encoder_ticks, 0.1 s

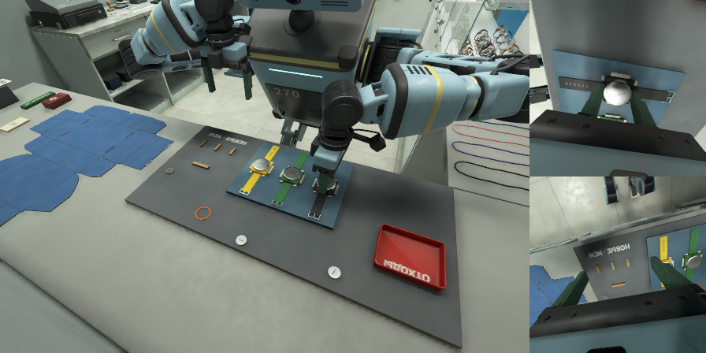R joints 129 31 -57 125 -63 115 -78, 342 -129 180, 0 0 -100, 0 100 0, 110. L joints 142 47 -102 120 -77 85 158, 442 193 47, 0 -1 -100, 100 -5 0, 46. Torso joints 325. Base. Camera 869 262 493, -61 -35 -71, -45 89 -5
3510,2399,1399,3475,1332,3359,1163,110,3660,2580,888,3410,1167,3018,3848,46,325,0,0,2048

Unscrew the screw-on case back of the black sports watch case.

3510,2399,1399,3475,1332,3359,1163,110,3666,2579,881,3409,1169,3014,3903,60,325,0,0,2048
